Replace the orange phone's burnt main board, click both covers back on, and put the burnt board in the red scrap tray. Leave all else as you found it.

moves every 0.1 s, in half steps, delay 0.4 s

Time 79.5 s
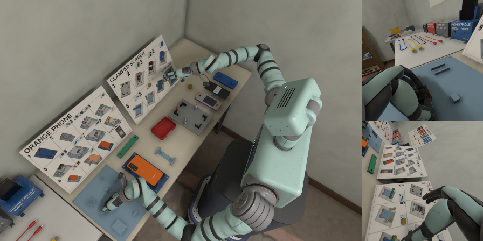C559 R510717442456587524412463472080t513491603i518588604m503588605e616692469 L439773309455585529555501583018t514482591i514440592m505463562e530750270

R499498496 Li499501500
R499498496
hold
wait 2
L499502498
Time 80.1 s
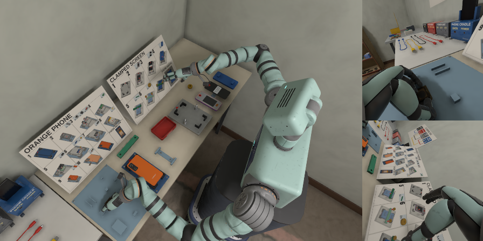C559 R509717442456587524412463472080t513491603i518588604m503588605e616692469 L439773309455585529555501583018t514482591i514440592m505463562e530750270

L499504498502502499500
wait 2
Lt500497499i500503500
Lt500495499i500505500
hold
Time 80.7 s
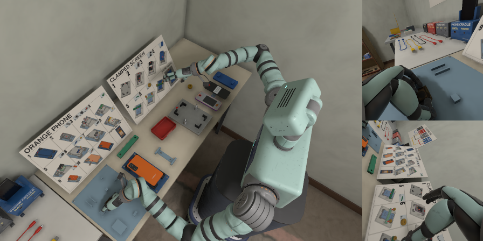C559 R510716442456587524412462472080t513491603i518588604m503588605e616692469 L439773309456585529556501583017t514482591i514440591m505463562e530749270

Lt500496500i500504500
Lt500502500i500499500
Lt500500499i500502499m500500499
Lt500497498i501505498m500500497
Lt500494498i501506498
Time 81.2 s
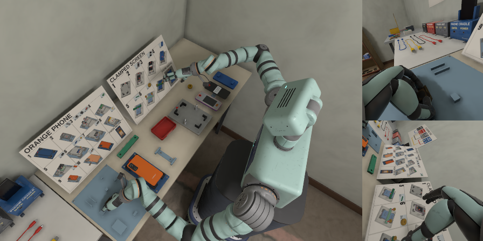C559 R509717442456587524412463472080t513491603i518588604m503588605e616692469 L439774309456585529556500583011t514478590i515445591m505463562e530750270

Lm500500497
L501492497t500494498i501507498m500500497
L501480497
L502460499500506500500t500497498i501505498m500500497
L503440501500512500500t500499499i501503499
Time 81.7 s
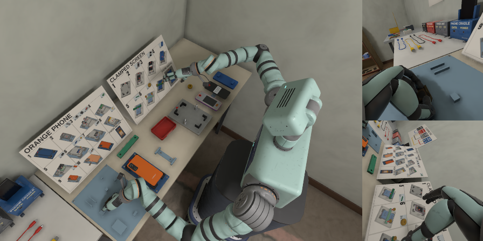C559 R509717442456587524412463472080t513491603i518588604m503588605e616692469 L439774309456585530556500583011t514478590i515445591m505463559e530749270

L506420506501514502500m500500498e485486496
L515410519500514500500e482486505
L532424544500514500500t500498499i500504498
L546446568500514500500
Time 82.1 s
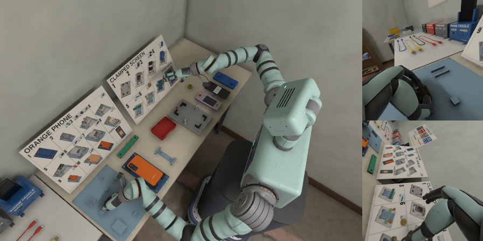C559 R509717442456587524412463472080t513491603i518588604m503588605e616692469 L439768309457585531558500581010t514477590i515445592m505463556e529749269

L555464581500514500500t500497499i500505498m500499499
L558476586500514500500t500496498i501506497e507512553
L558482586500514500500t500495498m500499498e508510550
L560488585502514499500i501507497e513510554
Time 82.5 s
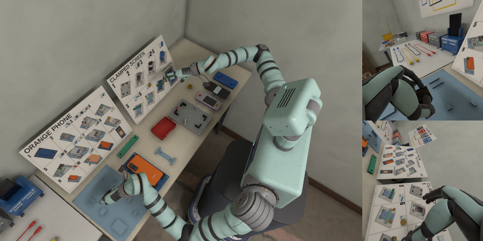C559 R509717442456587524412463472080t513491603i518588604m503588605e616692469 L444751316461585536567500574010t515477590i515445592m505463555e527748274

L560492585502514499500t500494497e515510555
L558492586500516500500t500495497i501506497e513504552
L558494586500516500500t500497498i501504498e501496540
L560496585502514499500t499499499i500503499m500500501e500494539
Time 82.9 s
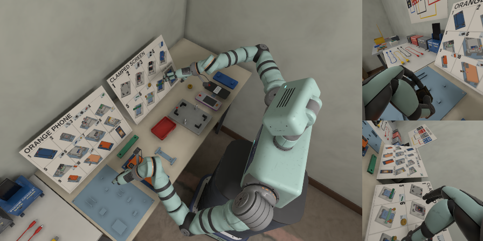C559 R509717442456587524412463472080t513491603i518588604m503588605e616692469 L457747335464585540574500567011t515478591i515446591m505462553e530751286

L559496583502514499500t499498499m500501502e508498548
L559498583500514500500i500504498e513496552
L559498583500514500500t500499499i501503499e513494552
L560498585502516499500e513492552
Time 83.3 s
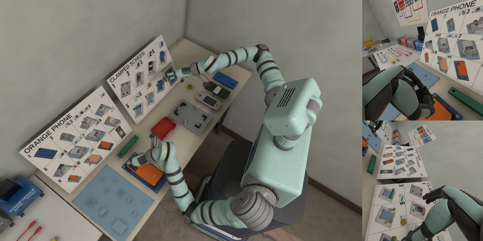C559 R509717442456587524412463472080t513491603i518588604m503588605e616692469 L470746355469585543581500558011t515477591i515445591m505462553e532752296

L560500585502516499500t500498499e512490550
L558500582502516499500e508486548
L552502573500514500500i500504498e494480533
L544506562500514500500t500497498i501505498m500500499e487478523
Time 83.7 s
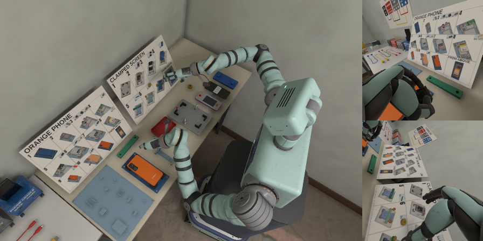C559 R509717442456587524412463472080t513491603i518588604m503588605e616692469 L484746374474585546587500549011t514477591i515445592m505463555e536751308

L532508544502512499500t500496498i501506498m500499499e490486514
L520508525502510499500t500495497i501506497
L509504510i501507497m500499499
Lt500497498i500505497
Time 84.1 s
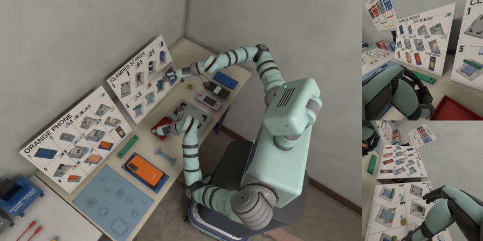C559 R509717442456587524412463472080t513491603i518588604m503588605e616692469 L496747392479585549592501539011t514477591i515445592m505463555e536747316

Lt500499499i500503499
Lm500501501
Lm500501502
hold
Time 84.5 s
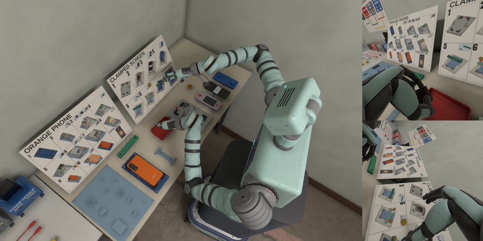C559 R509717442456587524412463472080t513491603i518588604m503588605e616692469 L500749398482585550594500534011t515477591i515445592m505462553e535746318

L499498496
L500498493
hold
hold
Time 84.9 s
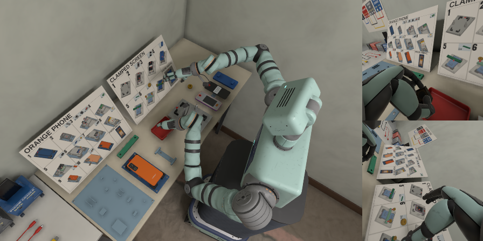C559 R509717442456587524412463472080t513491603i518588604m503588605e616692469 L500749398482585550594500534011t515477590i515445592m505463554e535746317

hold
L497508509
L495520521
L491532530i501504498
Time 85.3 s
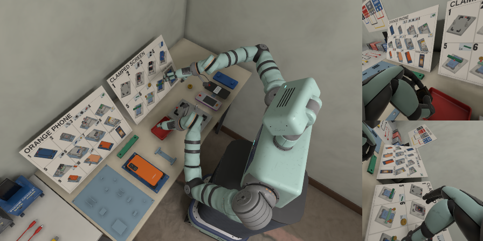C559 R509717442456587524412463472080t513491603i518588604m503588605e616692469 L500749397482585550594500534011t515477590i515445592m505463555e535746317

L490546536t499498499i501505498
L491560530t499497499m500500499e486484507
L495568518t500496498i501506497e488490501
L497560507t500495498m500500498e495498496
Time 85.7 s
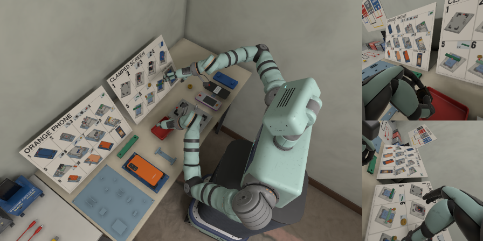C559 R509717442456587524412463472080t513491603i518588604m503588605e616692469 L498754402482585550594500534011t515477590i515445592m505463555e534745319

L499548498i501507497e498502494
L501530497
L502514496i501506498m500499499
L503504498t500498498i501504498
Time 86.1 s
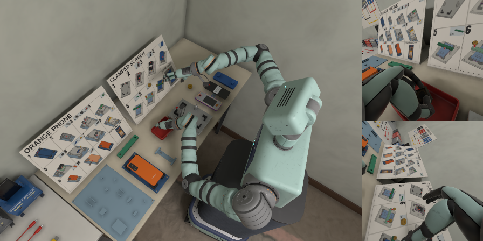C559 R509717442456587524412463472080t513491603i518588604m503588605e616692469 L497768407482585550594500534011t514477591i515445592m505463554e532743319

Lt500499499i501503499m500500501
L501498497t499498498i500504498
Lt500499499i500503499m500501502
Lm500500501
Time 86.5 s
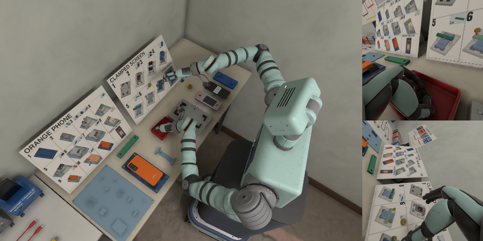C559 R509717442456587524412463472080t513491603i518588604m503588605e616692469 L497773407482585550594500534011t514477591i515445592m505462552e533743319

Li500501500m500500499
Lt500501500i500499500
Lt500502500
Li500498500
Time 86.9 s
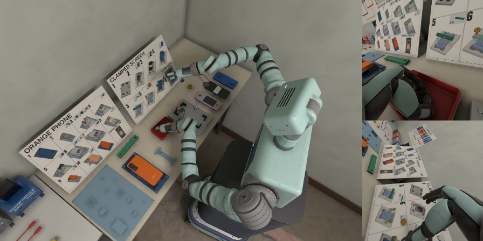C559 R509717442456587524412463472080t513491603i518588604m503588605e616692469 L497773407482585550594500534011t515478591i515445592m505463554e532743319

Lt499503500i500497500
Li500495500m500501504
Li499496500m500501506
Lt500501500m500500507
Lm500500505
Lm500500504
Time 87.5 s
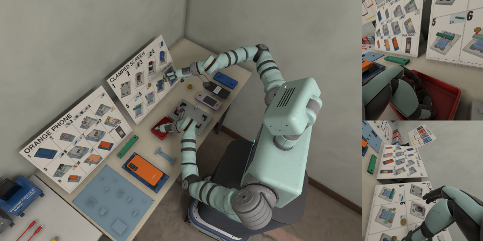C559 R509717442456587524412463472080t513491603i518588604m503588605e616692469 L497773407482585550594500534015t514481590i515442592m505463554e532743319

hold
L502494499
L502486499
L501476497
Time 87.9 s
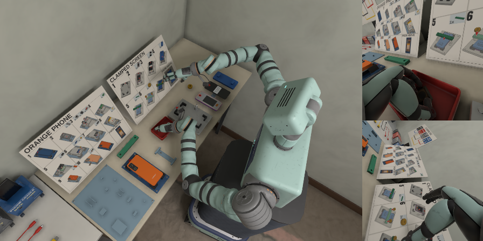C559 R509717442456587524412463472080t513491603i518588604m503588605e616692469 L497773407482585550594500534017t514482590i514440592m505464561e532743319

L501458497
L501442494
L507428481e497500499
L514420467e501506494
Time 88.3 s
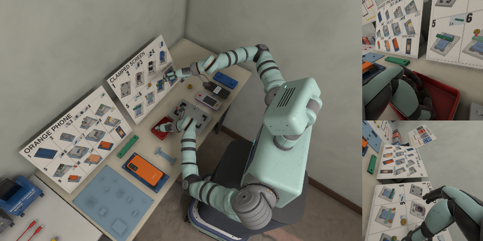C559 R509717442456587524412463472080t513491603i518588604m503588605e616692469 L497771407482585550594500534017t514482590i514440592m505464562e533743319

L515424458e510510493
L515434458e508508494
L513448465e503504498
L509464474e499500498
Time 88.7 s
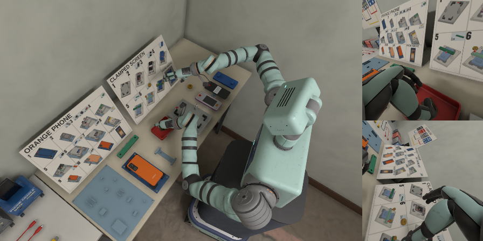C559 R509717442456587524412463472080t513491603i518588604m503588605e616692469 L498756404482585550594500534017t514482590i514439592m505464562e533744319

L504480485e496498498
L503494493
hold
hold
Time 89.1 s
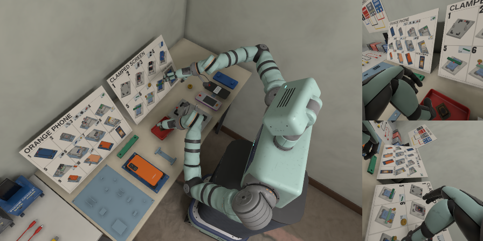C559 R509717442456587524412463472080t513491603i518588604m503588605e616692469 L500744396482585550594500534017t514482590i514439592m505464562e534745318

hold
hold
hold
hold
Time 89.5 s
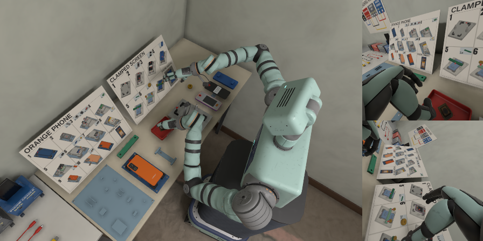C559 R509717442456587524412463472080t513491603i518588604m503588605e616692469 L501744396482585550594500534017t514482590i514439592m505464562e534745317

hold
hold
hold
hold
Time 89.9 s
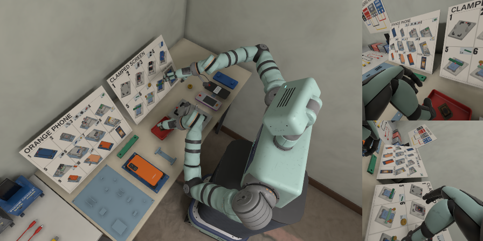C559 R509717442456587524412463472080t513491603i518588604m503588605e616692469 L501744396482585550594500534017t514482590i514439592m505464562e534745317

L501496497
hold
hold
hold
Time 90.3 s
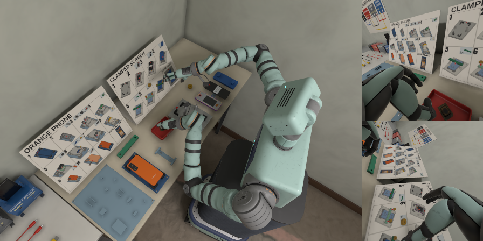C559 R509717442456587524412463472080t513491603i518588604m503588605e616692469 L501744396482585550594500534017t514482590i514439592m505464562e534745317

done
